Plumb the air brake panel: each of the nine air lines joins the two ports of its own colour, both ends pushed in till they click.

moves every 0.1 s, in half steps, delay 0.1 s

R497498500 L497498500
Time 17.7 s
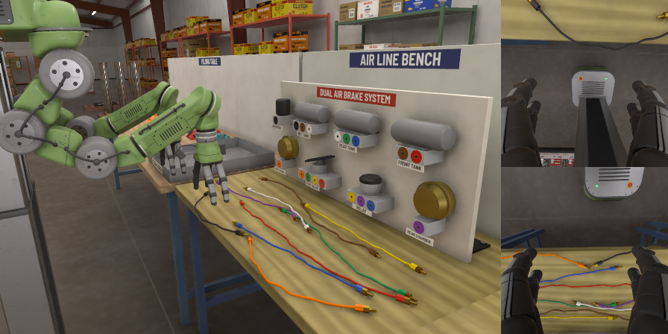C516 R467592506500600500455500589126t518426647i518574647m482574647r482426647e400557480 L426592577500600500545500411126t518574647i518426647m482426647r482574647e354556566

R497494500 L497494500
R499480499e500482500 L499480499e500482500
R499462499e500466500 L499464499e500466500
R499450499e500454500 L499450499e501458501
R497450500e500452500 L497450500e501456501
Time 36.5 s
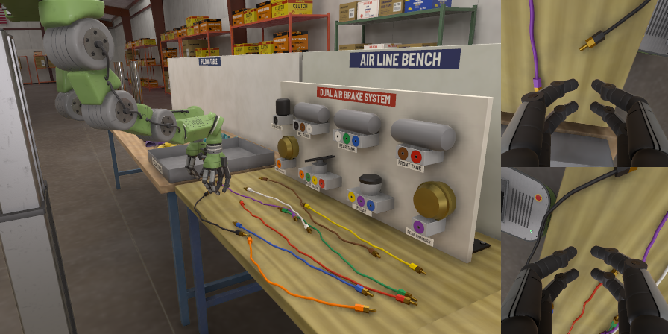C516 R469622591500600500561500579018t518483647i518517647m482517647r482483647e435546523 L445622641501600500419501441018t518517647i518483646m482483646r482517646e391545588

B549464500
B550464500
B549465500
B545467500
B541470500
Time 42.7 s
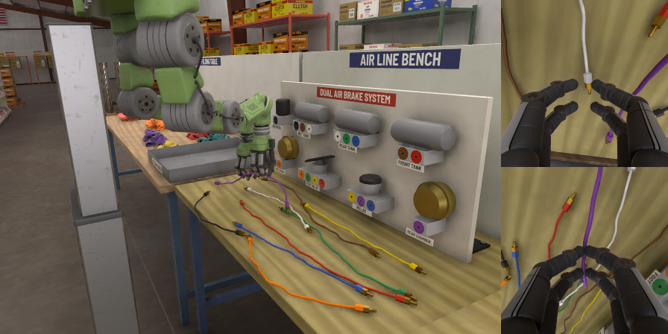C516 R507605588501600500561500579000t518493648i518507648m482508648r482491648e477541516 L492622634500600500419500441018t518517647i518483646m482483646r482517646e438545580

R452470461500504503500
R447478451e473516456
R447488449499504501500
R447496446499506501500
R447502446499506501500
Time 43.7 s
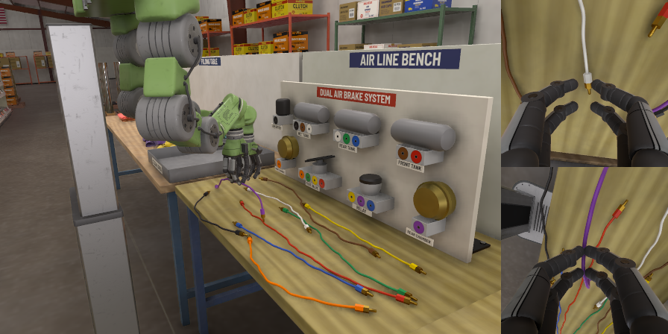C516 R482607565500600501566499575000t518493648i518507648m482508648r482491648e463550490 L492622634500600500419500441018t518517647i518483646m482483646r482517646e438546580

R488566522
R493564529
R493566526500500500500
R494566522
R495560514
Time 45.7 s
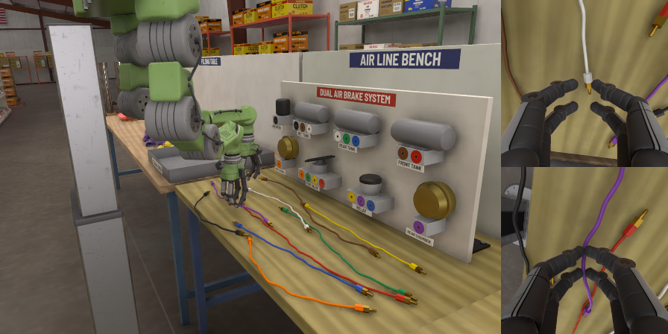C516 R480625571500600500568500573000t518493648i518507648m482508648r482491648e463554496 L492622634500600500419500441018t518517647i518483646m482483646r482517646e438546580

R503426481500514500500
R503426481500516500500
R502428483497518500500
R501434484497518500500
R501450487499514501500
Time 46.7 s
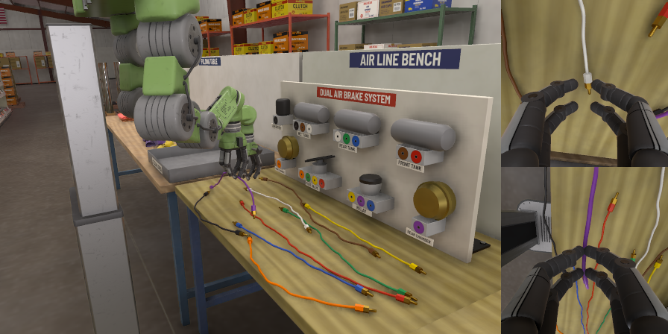C516 R482598566500600501582500557000t518493648i518507648m482508648r482491648e463545491 L492622634500600500419500441018t518517647i518483646m482483646r482517646e438546580

hold
hold
hold
hold
R498506487499502499500
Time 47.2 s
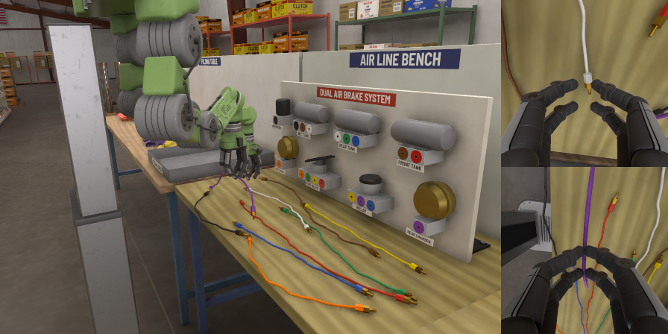C516 R482598566500600500582500557000t518493648i518507648m482508648r482491648e463545491 L492622634500600500419500441018t518517647i518483646m482483646r482517646e438546580

R496514478
R493528466500504500500
R489538465500504500500
R485542492
R484540529500498500500
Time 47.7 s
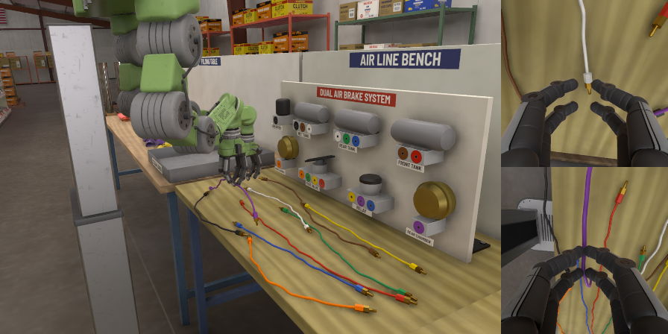C516 R480605560500600499584500555000t518493648i518507648m482508648r482491648e461548486 L492622634500600500419500441018t518517647i518483646m482483646r482517646e438546580

R485540549500496500500
R484542550500494500500
R485546543500494500500
R487550535503492500500
R490554529503492500500
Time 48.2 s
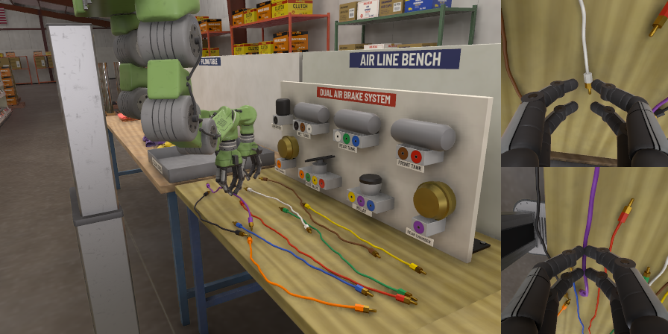C516 R477616571500600498582501558000t518493648i518507648m482508648r482491648e462550496 L492622634500600500419500441018t518517647i518483646m482483646r482517646e438546580

R491556524503492500500
R494556522503494500500
R496554516503496500500
R498540509501496499500
R497524503
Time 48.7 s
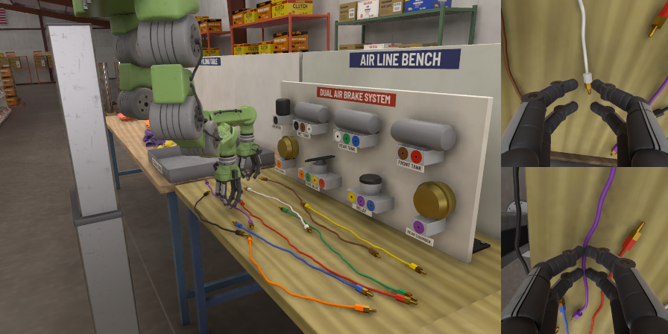C516 R475632578500600499578501563000t518493648i518507648m482508648r482491648e463553504 L492622634500600500419500441018t518517647i518483646m482483646r482517646e438546580

R497510500
hold
hold
hold
hold
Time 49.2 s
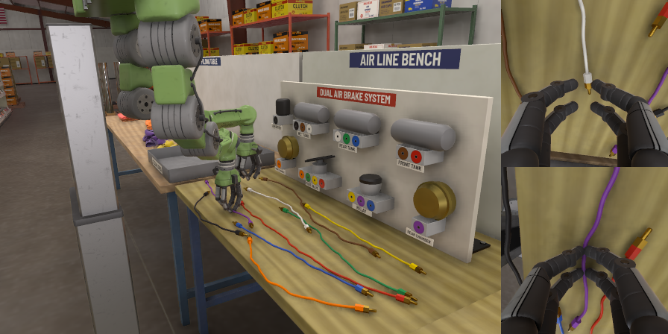C516 R474635578501600499577500564000t518493648i518507648m482508648r482491648e463554505 L492622634500600500419500441018t518517647i518483646m482483646r482517646e438546580

hold
Rt500519489i500474484m500472484r500528484
Rt500509494i500486491m500485491r500516491
Rt500496498i500503497m500502497r500500497
Rt500490499i500510499m500509498r500493498
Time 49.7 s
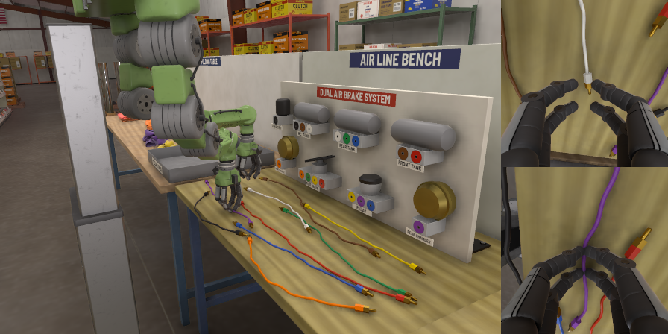C516 R475635579501600499577500564000t518493648i518507648m482508648r482491648e463554505 L492622634500600500419500441018t518517647i518483646m482483646r482517646e438546580

Rt500490500i500511500m500510499r500491499
Rm500509500
Rt500498500i500503500m500504500r500496500
Rm500501500r500499500
R500490497m500499500r500501500
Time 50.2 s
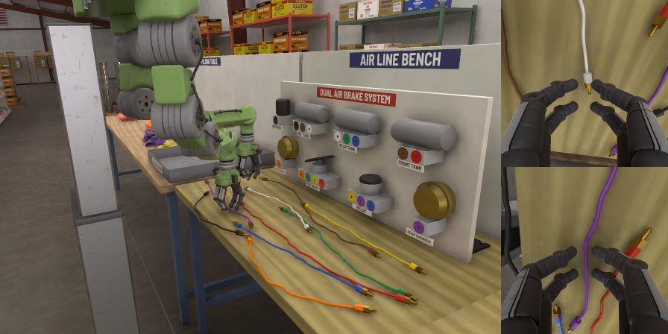C516 R475635579501600499577500564019t518483647i518517647m482518646r482482646e463554505 L492622634500600500419500441018t518517647i518483646m482483646r482517646e438546580

R500474497
R507454493e502496489 L500498494
R522432482500504500500e506496481 L501498493
R545434468500510500500e513490474 L502496491e501500501
R569462452500514500500e518496468 L502496491e501500499
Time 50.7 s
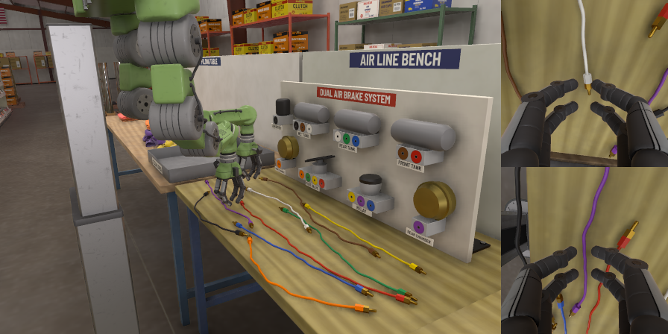C516 R477625577501600500578500563018t518483647i518517646m482517646r482483646e463553502 L492622634500600500419500441018t518517647i518483646m482483646r482517646e438546580

R584490441499516501500 L502498491
R589500438499516501500 L502498491
R591502439500518500500 L501496493
R591502439499518499500 L501496493
R589500438499516499500 L500498492
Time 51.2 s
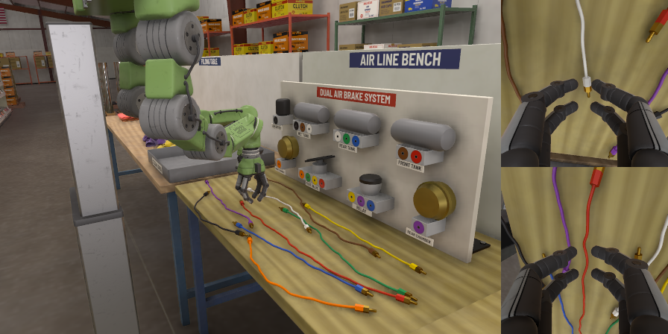C516 R501621561499600500587501549018t518483647i518517646m482517646r482483646e469553491 L493622632500600500419500441018t518517647i518483646m482483646r482517646e438546579

R589500438500516497500 L500498492
R589502438500518497500 L501498493
R589502438499518499500 L502496491
R587502441499516499500
R584502444499516499500 L501498493
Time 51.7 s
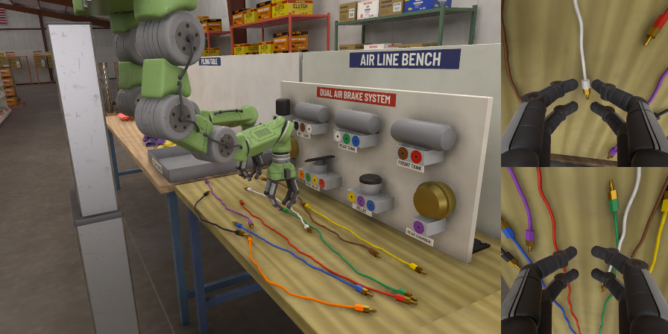C516 R526622545499600499594501534018t518483647i518517646m482517646r482483646e476553488 L494622630500600500419500441018t518517647i518483646m482483646r482517646e438546578

R570500453500514497500
R547500467500510497500 L500498494
R525498479
R508498491500502500500
hold
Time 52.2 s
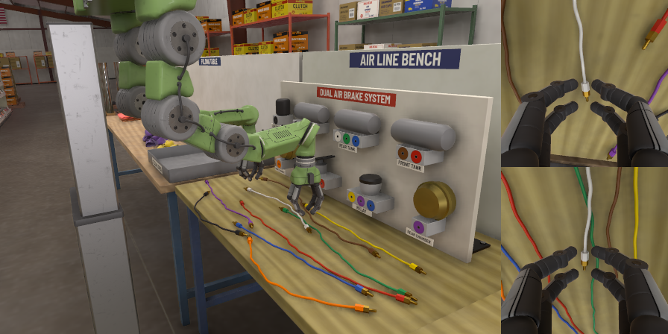C516 R540622536500600500597500526018t518483647i518517646m482517646r482483646e481553487 L494622629500600500419500441018t518517647i518483646m482483646r482517646e438546578

hold
hold
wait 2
R500498497 L500498497
hold
hold
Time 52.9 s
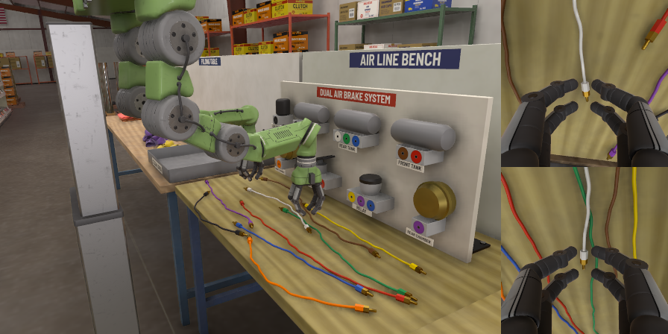C516 R540622536500600500597501525018t518483647i518517646m482517646r482483646e481553487 L494622629500600500419500441018t518517647i518483646m482483646r482517646e438546578

hold
R496506499
R496516499500502500500
R494528497501504499500
R493534499501506499500
R491532498
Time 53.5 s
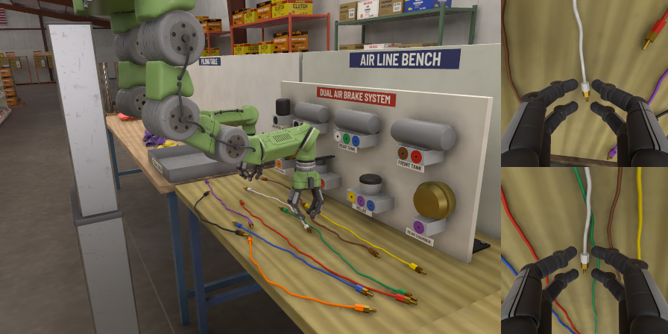C516 R539626536500600500597500523018t518483647i518517646m482517646r482483646e481554487 L494622629500600500419500441018t518517647i518483646m482483646r482517646e438546578

R493524499501504499500
R496522499
R497520497
R497512497
R491504498
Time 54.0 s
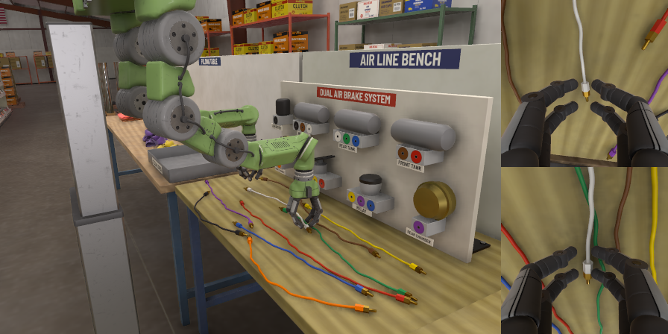C516 R538633536500600500598500521018t518483647i518517646m482517646r482483646e480556487 L494622629500600500419500441018t518517647i518483646m482483646r482517646e438546578

R480500495
R467500492
R461500489
R464500492
R478498494
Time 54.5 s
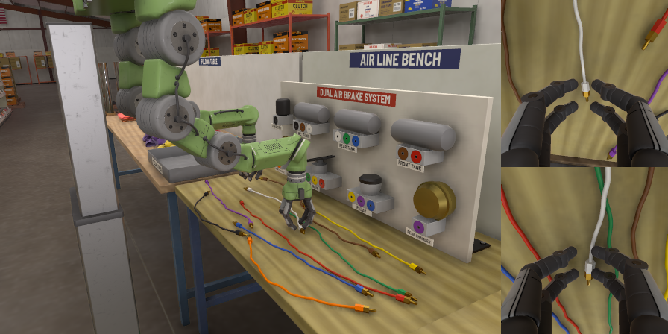C516 R531633535501600500598499521018t518483647i518517646m482518646r482483646e474557483 L494622629500600500419500441018t518517647i518483646m482483646r482517646e438546578

R494496497m500499501
R507494501
R514490502m500499500
R510490501e510504507
hold
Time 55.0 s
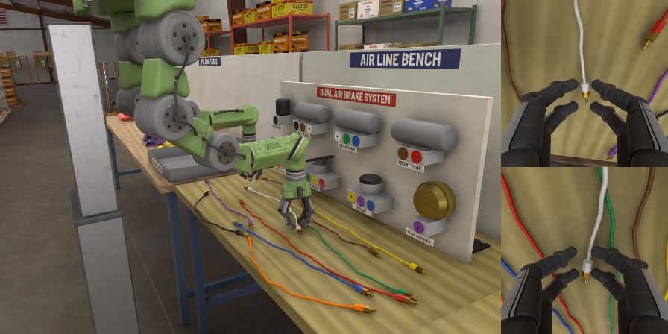C516 R532632535500600500598500521018t518483647i518517646m482517647r482483646e475557484 L495622629500600500419500441018t518517647i518483646m482483646r482517646e438546578

hold
L499496499
R499500499 L500500497
R502500504500504500500 L504508493500496500500
R501502511499508501500 L508518488501490501500
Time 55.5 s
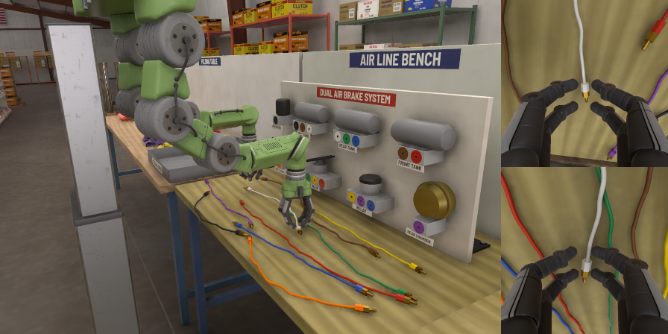C516 R532632535500600500598500521018t518483647i518517646m482516647r482483646e475557484 L495622629500600500420500441018t518517647i518483646m482483646r482517646e438546578

R501504520497512500500 L516534482501484501500
R503506527499516499500 L522546476501482501500
R504512522500514500500 L516548482500486500500
R501516514500510500500 L507542490
R497514506 L501528496501498499500
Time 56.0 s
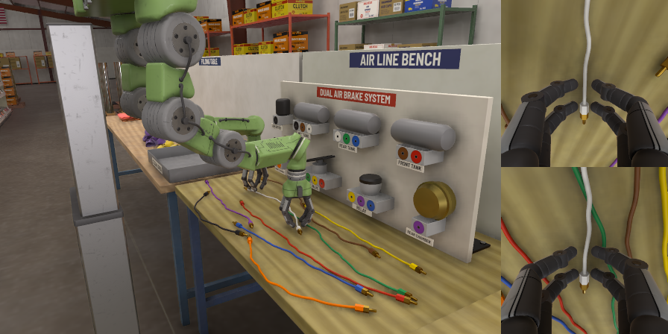C516 R533635541500600498600500508018t518483647i518517646m482516647r482483646e479556489 L499634625499600500428499431018t518517647i518483646m482483646r482517646e442549578

R497510500 L498516496
L497506497
L497504497500500500500
Lt500501500
Rm500501500
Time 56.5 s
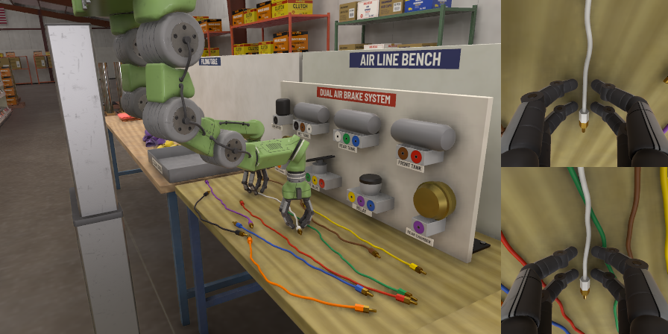C516 R533636541500600499600500508018t518483646i518517646m482516647r482483646e479557489 L499636625500600501428500431018t518516646i518483646m482483646r482517646e442550578

Rt500502500i500498500m500497500r500502500 Lt500498500i500502500m500502500r500498500
R498506496t500504500i500496500m500495500r500504500 L499504499t500496500i500504500m500505500r500495500
Rr500504500 L499506499
Rt500504500i500496500m500495500r500504500 Lt500496500i500504500m500505500r500495500
Rt500504500i500496500m500495500r500505500 Lt500496500i500504500m500505500r500495500
R500506497t500504500i500496500m500495500 Lt500496500i500504500m500505500r500495500
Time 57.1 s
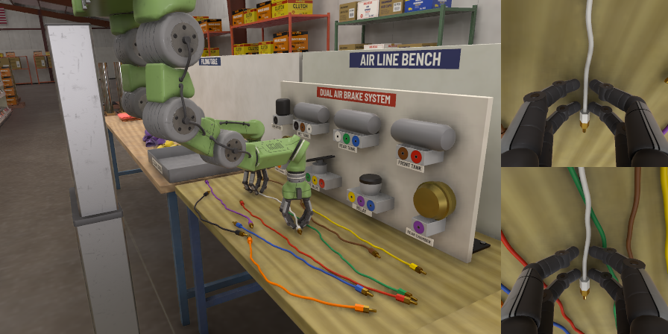C516 R533636541500600499600500508011t518486646i518513646m482511647r482488646e479557489 L499636625500600501428500431011t518513646i518487646m482488646r482512646e442549579

Rt500505500i500496500m500495500r500505500 Lt500496500i500504500m500505500r500495500
Rt500505500i500496500m500495500r500505500 L497504497t500496500i500504500m500505500r500495500
R497504497t500505500i500495500m500494500 L497502497t500496500i500504500m500506500
R497498497t500505500i500495500m500493499r500507499 L497496497t500495500i500504500r500494499
R497488497t500506500i500494500m500492499r500505499 L497486497t500495500i500505500m500508499r500492499
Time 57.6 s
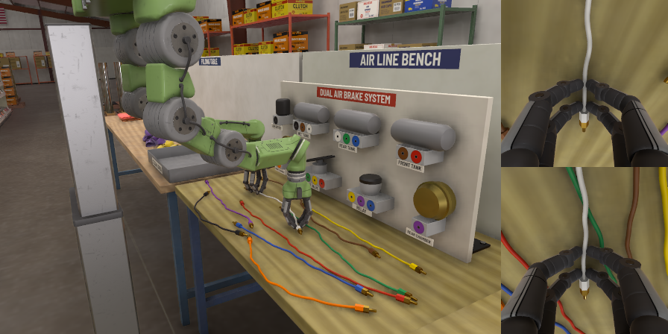C516 R533635541500600499600500508004t518490647i518510647m482508648r482489648e479556489 L499635625499600501428500431002t518509647i518491647m482491648r482510648e442549579

R497468500t500508499i500495499m500497498r500503498 L498466496t500494499i500506499m500503498
R494448503t500507497i500492496m500491496r500510496 L500446492t500492499i500507499m500503498r500496498
R493444507t500514493i500481491m500481491r500521491 L501444487t500496498i500504498m500506497r500494497
R493456507t500520489i500472485m500472485r500529486 L501454487t500490495i500514494m500517493r500485493
R496476504t500521488i500469483m500469482r500531483 L501476490t500484491i500523488m500526488r500475488
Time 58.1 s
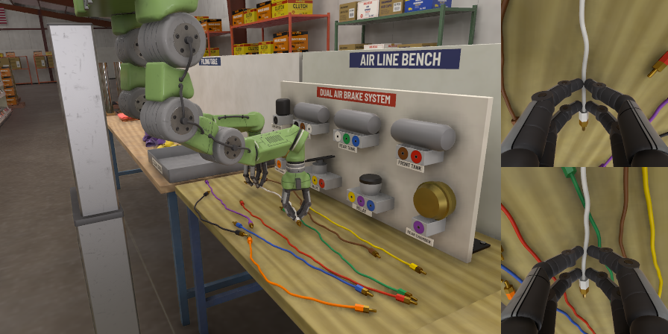C516 R532626543501600499600500508003t518492648i518511648m482508648r482489648e478554489 L499626624499600501428500431000t518506649i518491649m482490648r482509648e440547576

R500492500 Lt500479489i500529484m500532483r500469483
L500500500
Rm500469483
hold
hold
